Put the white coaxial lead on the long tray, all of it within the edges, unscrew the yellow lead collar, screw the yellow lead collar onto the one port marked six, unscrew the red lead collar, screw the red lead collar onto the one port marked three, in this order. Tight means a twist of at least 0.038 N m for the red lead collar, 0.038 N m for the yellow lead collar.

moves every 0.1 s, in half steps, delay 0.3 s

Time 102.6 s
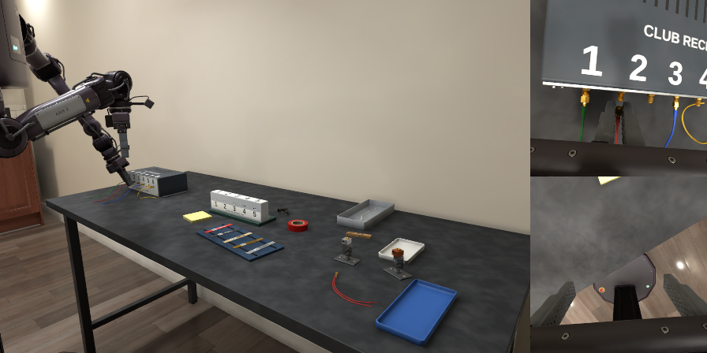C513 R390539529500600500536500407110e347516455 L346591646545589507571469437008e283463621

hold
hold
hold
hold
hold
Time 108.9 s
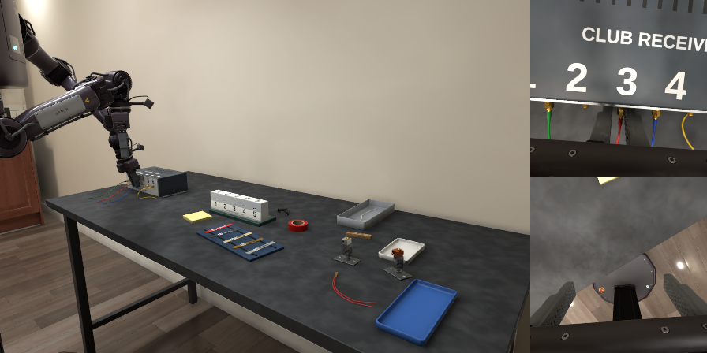C513 R390539528500600500536500407110e347516455 L354594642518597519575499434015e293467622

L501448494
L492458501
L485488510
L487524509
L494548503
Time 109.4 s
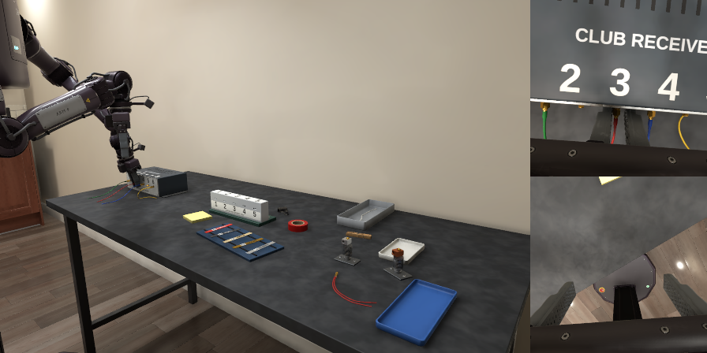C513 R390539529500600500536500407110e347516455 L355591641517597519575500434014e293467622

L501538494
L511510487
L511474487
L501448494
L492458501
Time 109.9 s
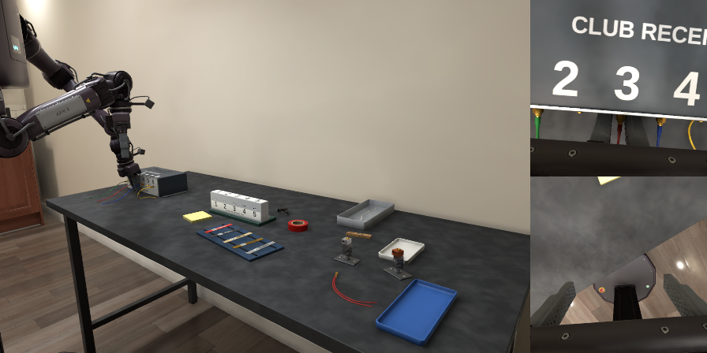C513 R390539529500600500536500407110e347516455 L355597641517597519575500434014e295470621

L485486510
L487524509
L494548505
L504540496
L511510487
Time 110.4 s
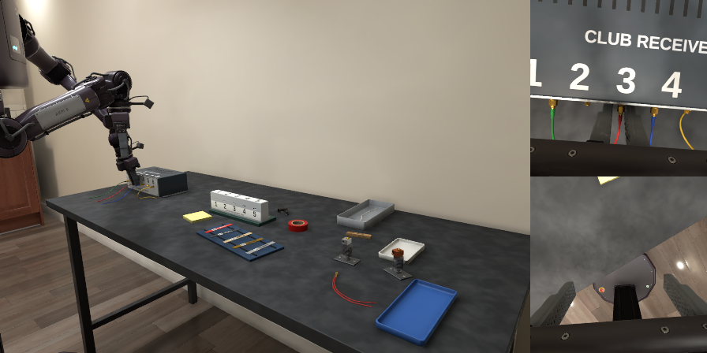C513 R390539529500600500536500407110e347516455 L354591642518597519575500434014e292466622

L513470487e501484506
L501448494e487466511
L494458501e485474508
L485486510e492490503
L485526510
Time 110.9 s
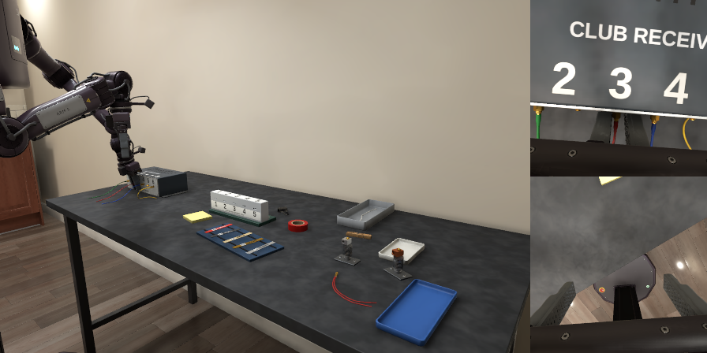C513 R390539530500600500536500407110e347516455 L355593641517597519575500434014e294469621

L494550503
L501538494
L511508487
L511472487
L503448494
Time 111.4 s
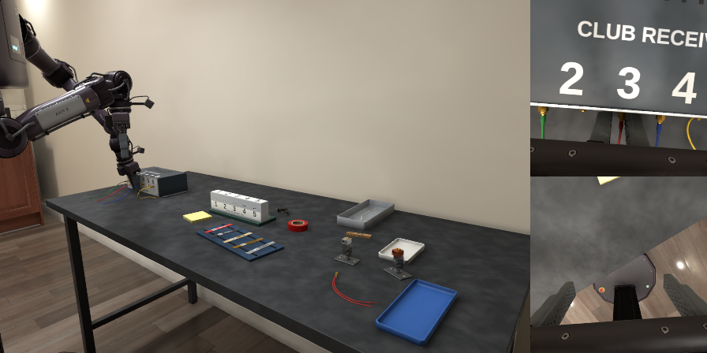C513 R390539529500600500536500407110e347516455 L354596642517597519575500434014e294469621

L494458501
L485488510
L485526510
L494548503
L504538496
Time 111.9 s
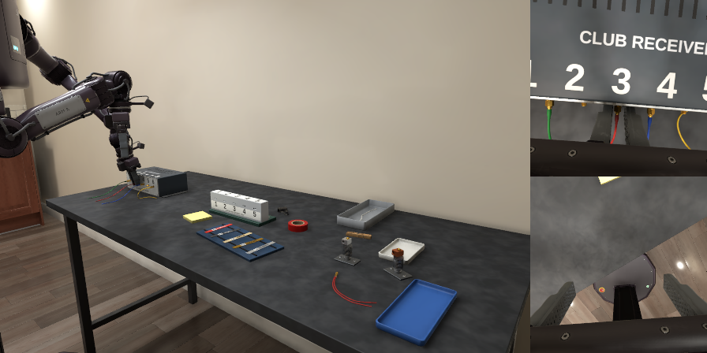C513 R390539529500600500536500407110e347516455 L354590642517597519575500434014e292466622

L511510487
L511474487
L503448492500500498500
L499460494491500487500
L496486498479500476500
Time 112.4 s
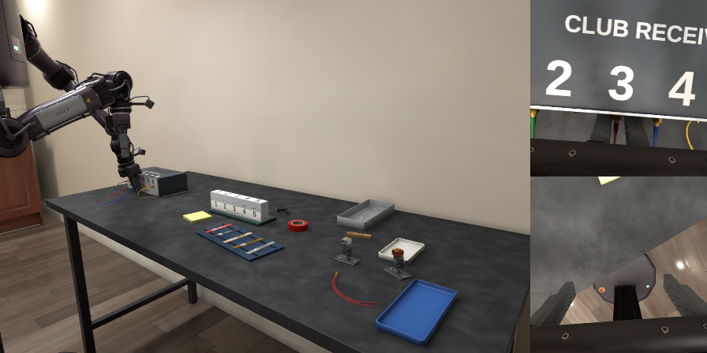C513 R390539530500600500536500407110e348516456 L355596641517597519575500434014e295471620

L496498498475500472500
L498498500477500470500
L500496498477500470500
L500496496477502472500
L500496496486502483500
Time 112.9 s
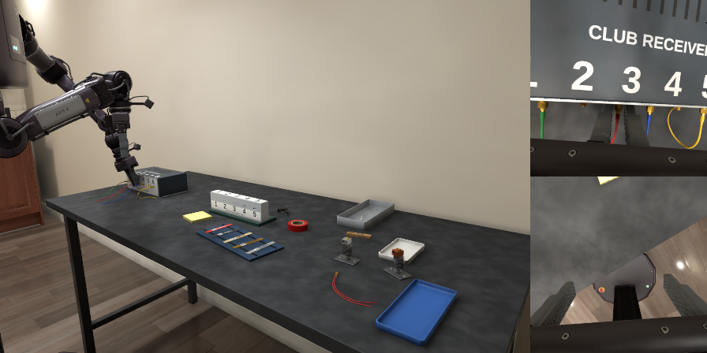C513 R390539529500600500536500407110e347516455 L355591641533594505573477436014e288465622

L500496496495500494500
hold
hold
L498498498500500500486
hold
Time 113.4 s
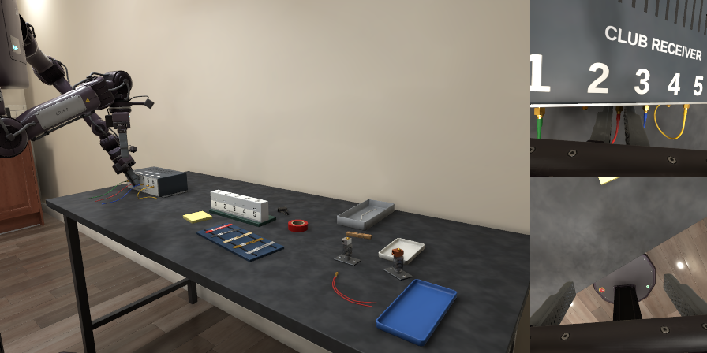C513 R390539529500600500536500407110e347516455 L355590641548587492568458440014e286466621

hold
hold
hold
hold
L498498498511500513500
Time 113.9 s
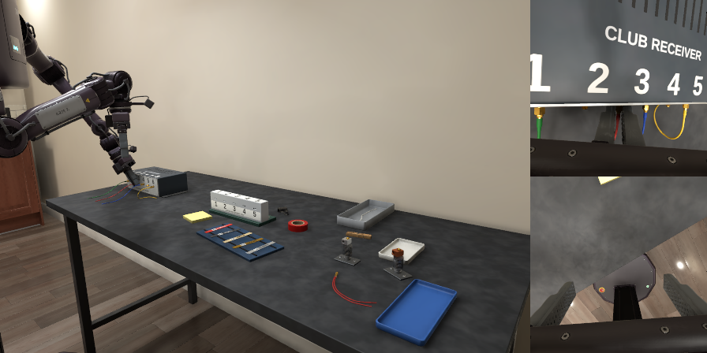C513 R390539529500600500536500407110e347516455 L355590641548587492568458440007e286466621

L496498500523500524500e515488507
L496496500525500528500
L496496500525500530500
L496498500525500530500
L496498500523500526500
L498496500514500515500
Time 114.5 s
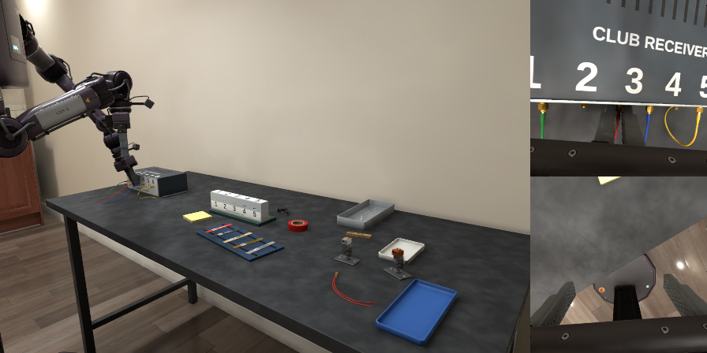C513 R390539529500600500536500407110e347516455 L354590641532595506574480435008e288464622

hold
L498498498502500500500
hold
hold
L498498498500500500510
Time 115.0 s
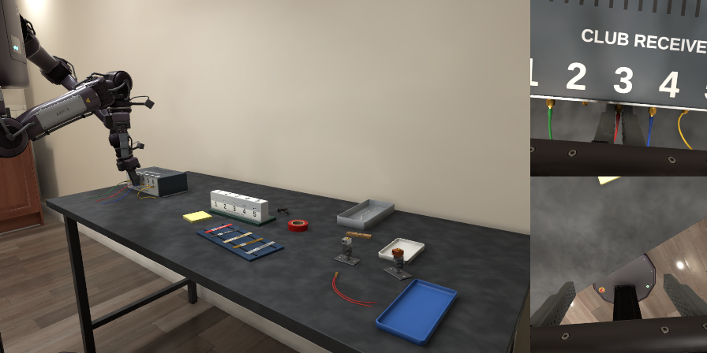C513 R390539529500600500536500407110e347516455 L354590641517597519575500434008e292466622

L498498498500500500506
hold
hold
hold
hold
hold
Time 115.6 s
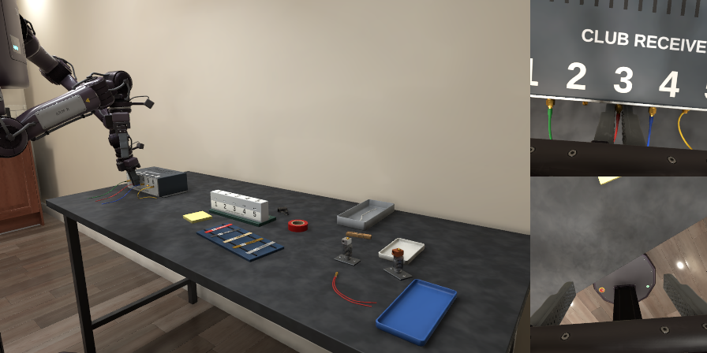C513 R390539529500600500536500407110e347516455 L354590641517597519575500434015e292466622

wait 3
L500494496
L495474492
L491452489
L482438482
L477432472
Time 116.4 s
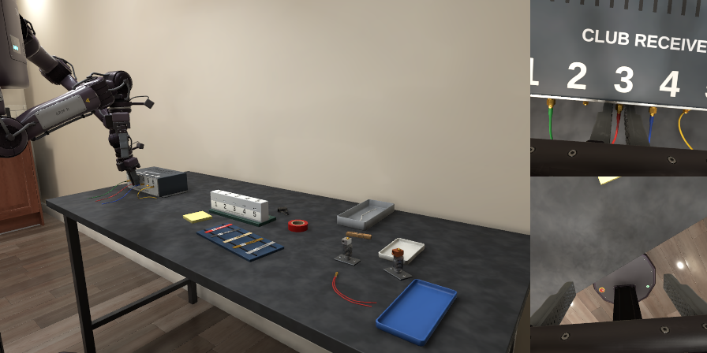C513 R390539529500600500536500407110e347516455 L354590641517597519575500434014e292465622

L468424463
L463416455
L459414452
L461420456
L477452472
